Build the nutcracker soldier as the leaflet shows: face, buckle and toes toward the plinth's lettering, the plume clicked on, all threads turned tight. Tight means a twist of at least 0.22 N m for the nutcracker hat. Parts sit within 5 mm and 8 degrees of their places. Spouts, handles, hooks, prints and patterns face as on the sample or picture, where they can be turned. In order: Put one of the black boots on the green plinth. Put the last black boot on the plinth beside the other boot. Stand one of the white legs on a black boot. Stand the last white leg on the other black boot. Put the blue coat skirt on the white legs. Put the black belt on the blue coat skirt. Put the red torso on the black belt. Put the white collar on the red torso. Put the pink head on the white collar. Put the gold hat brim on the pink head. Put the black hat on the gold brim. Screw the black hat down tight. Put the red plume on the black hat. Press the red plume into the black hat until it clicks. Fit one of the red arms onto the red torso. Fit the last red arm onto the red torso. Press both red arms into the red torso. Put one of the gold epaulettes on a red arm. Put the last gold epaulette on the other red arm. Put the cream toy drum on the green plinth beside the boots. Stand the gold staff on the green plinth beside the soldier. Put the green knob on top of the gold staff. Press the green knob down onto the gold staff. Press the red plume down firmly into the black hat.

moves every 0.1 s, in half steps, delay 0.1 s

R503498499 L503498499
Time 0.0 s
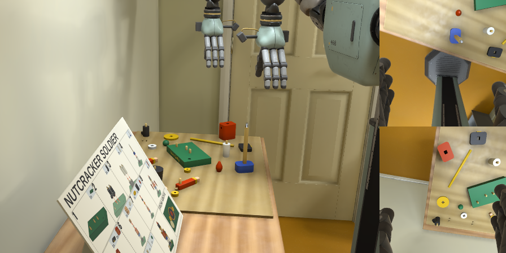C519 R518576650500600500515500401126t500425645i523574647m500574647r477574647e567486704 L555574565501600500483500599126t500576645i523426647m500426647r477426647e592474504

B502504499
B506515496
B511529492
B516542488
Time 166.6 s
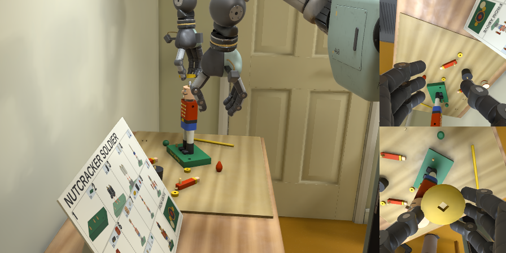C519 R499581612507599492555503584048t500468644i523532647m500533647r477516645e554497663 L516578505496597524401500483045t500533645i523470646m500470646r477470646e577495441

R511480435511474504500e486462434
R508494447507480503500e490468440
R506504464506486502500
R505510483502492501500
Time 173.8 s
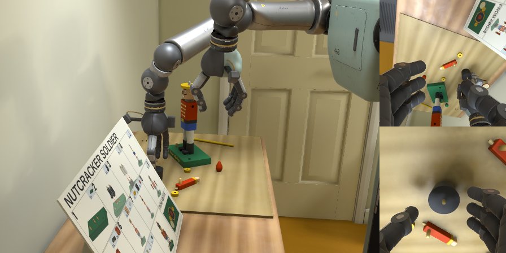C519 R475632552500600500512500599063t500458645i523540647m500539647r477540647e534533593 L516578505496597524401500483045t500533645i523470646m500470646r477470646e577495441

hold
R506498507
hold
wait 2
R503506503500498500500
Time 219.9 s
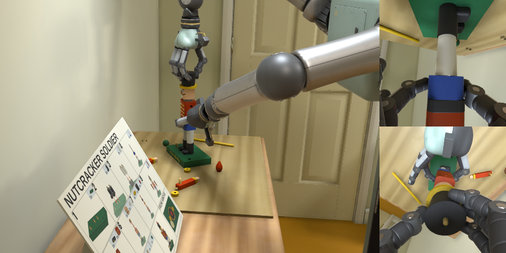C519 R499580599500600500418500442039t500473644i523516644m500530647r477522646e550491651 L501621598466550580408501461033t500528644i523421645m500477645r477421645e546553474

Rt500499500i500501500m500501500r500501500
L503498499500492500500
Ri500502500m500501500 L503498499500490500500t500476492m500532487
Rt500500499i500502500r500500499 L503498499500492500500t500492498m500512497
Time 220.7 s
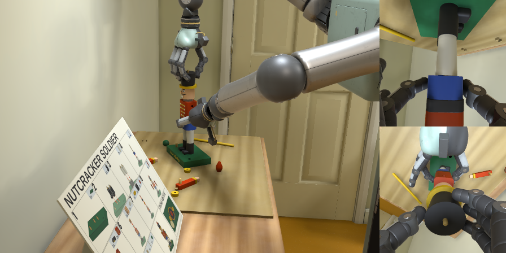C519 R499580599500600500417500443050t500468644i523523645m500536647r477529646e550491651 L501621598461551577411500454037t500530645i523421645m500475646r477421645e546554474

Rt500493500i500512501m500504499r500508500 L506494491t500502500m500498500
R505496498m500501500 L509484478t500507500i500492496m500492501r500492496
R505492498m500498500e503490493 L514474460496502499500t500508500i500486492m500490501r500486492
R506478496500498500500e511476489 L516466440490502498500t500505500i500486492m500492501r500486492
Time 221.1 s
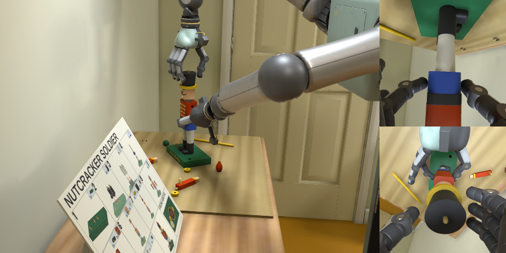C519 R499579599500600500417500444064t500460644i523538646m500541646r477539646e550491651 L502619595461551576411500454045t500533645i523418644m500471646r477418644e547553472

R507464494500494500500e512474486 L517460425484504496500t500501500i500488492m500497500r500488492
R517460485500490500500e512476487 L517456414479506494500i500490493r500490493
R528466474500484500500t500502500i500498500m500498500r500498500 L516452407476508495500i500495496r500492493
R538486459500478500500t500505500i500495500m500495500r500495500 L514450402474508494500i500496497r500493494e528412451
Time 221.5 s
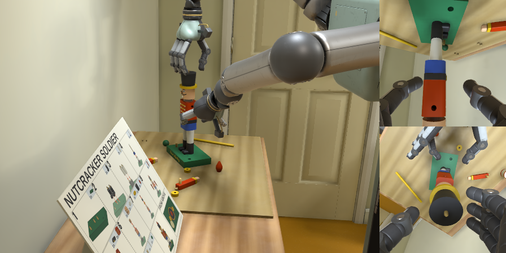C519 R501572597500600500421500439062t500460644i523538646m500539647r477539646e553485649 L505611578465562571410497457053t500536645i523403635m500466646r477403635e550540461

R549512449500474500500t500509500i500491500m500492500r500491500e493500484 L514452400473508491500i500495495e531416456
R555540444500472500500t500511500i500489500m500489500r500489500e481506482 L514450400473508491500e535424460
R554556442500472500500t500503500i500499500m500499500r500499500 L513452404473510491500r500499499
R555570444501470498500t500512498i500494499m500494499r500494499 L513456404473510491500
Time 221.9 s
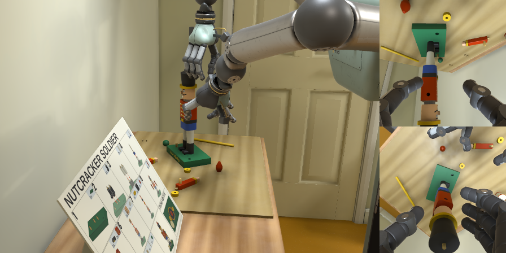C519 R511577586500600500434500425046t500467644i523530646m500531647r477530646e553484646 L508601556472575560407494464052t500536645i523401633m500466646r477398629e557523450

R551574449498470499500t500501500i500499500m500498500r500498500 L513454404473510491500
R541578458498472499500t500504500i500496500m500495500r500495500 L515454405474510490500
R535588467498470499500t500502500i500499500m500499500r500499500e467538465 L513452404474510490500i500496496e536444484
R524594477500470500500t500513497i500494499m500494499r500494499e467542465 L512454406476510490500e532448491
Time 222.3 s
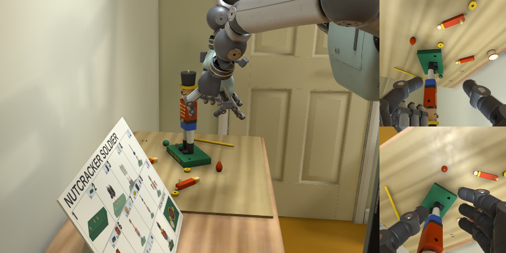C519 R521594575501600500453501412039t500472644i523528646m500528646r477527646e546491640 L511592535482587546404495472052t500536645i523402633m500466646r477398629e566511443

R516598487500470500500t500500501i500499500m500498500r500499500e466552471 L512454410476510490500e528454494
R509600493498472499500t500505499i500497500m500496500r500496500e468556477 L513456415478510491500e523458501
R504600500497472501500t500495502i500501501m500501501r500501501e471558475 L511458420478510491500i500496496
R502588501499476502500 L509466435482506491500i500494494
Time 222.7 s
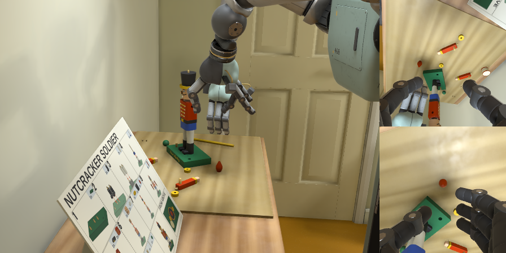C519 R524616572501600500474501404031t500477644i523525646m500525646r477525646e539501633 L514583515490594533402497480052t500536645i523402633m500466646r477397629e574501440

R502580501500478500500t500496501 L509474452486506492500
R501564503500484500500 L506484468491504496500
R501546503497490501500 L504490484494502498500i500496496
R504528501e492536503 L502494494
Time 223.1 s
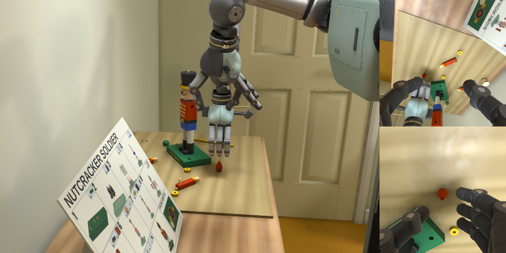C519 R523632572501600501488501401035t500473645i523526647m500526647r477525647e534512629 L515578505496597525401500484052t500536645i523401632m500466646r477397629e577496441

R504516501e494532509
Re497518507
hold
Li500496496
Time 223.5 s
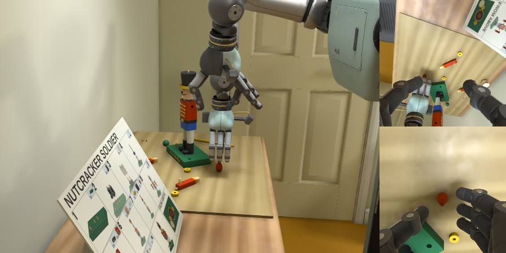C519 R524636572501600500489500401036t500473645i523526647m500526647r477526647e533517630 L515578505496597524401500484052t500536645i523402633m500466646r477397629e577496441

hold
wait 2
R500500504 L503498503i500496496
L502498505
hold
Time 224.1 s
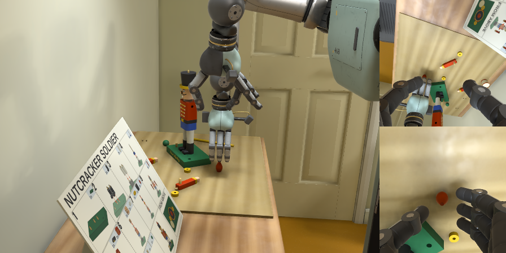C519 R524636572501600500489500401036t500473645i523526647m500526647r477526647e533517631 L515578505496597524401500484052t500536645i523402633m500466646r477397629e577496441

hold
Li500496496
hold
R502504501
R502514501
R502526501502500501500t500503500i500497500m500496500r500497500 Li500496496
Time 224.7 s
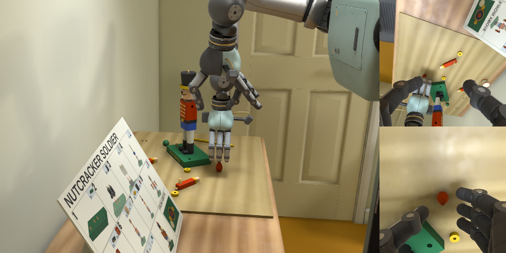C519 R523636572501600500489500401036t500473645i523526647m500526647r477526647e533518631 L515578505496597524401500484052t500536645i523402633m500466646r477397629e577496441

R502536501i500499500m500498500r500498500
R502536501499500502500t500501500
R504528501t500503500i500497500m500496500r500496500
R503516503t500504500i500495500m500494500r500495500
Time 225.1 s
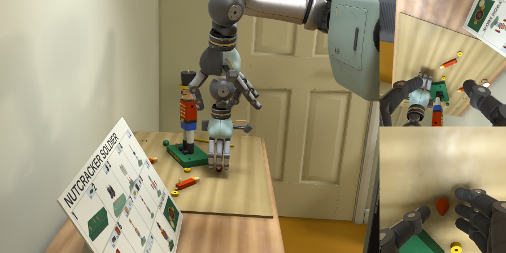C519 R523643572500600500489500401032t500475645i523524646m500524647r477524647e532523629 L515578505496597524401500484052t500536645i523403634m500466646r477397629e577496441

R501508503r500495500 Li500496496
Rt500504500i500495500m500494500r500495500
Rt500504500i500495500m500494500r500495500
Rt500504500i500495500m500494500r500495500
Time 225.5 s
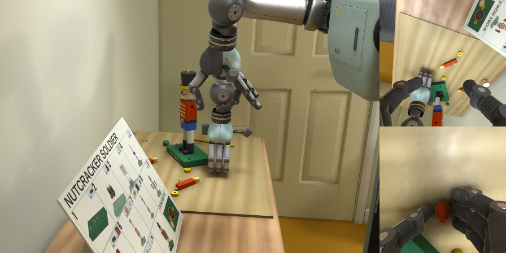C519 R523646573500600500489500401021t500479645i523519647m500518647r477518647e532525629 L515578505496597524401500484052t500536645i523403634m500466646r477397629e577496441

Rt500504500i500495500m500494500r500495500
Rt500499500i500495500m500499499r500495500 Li500496497
Ri500495500r500495500
Ri500495500m500500499r500495500
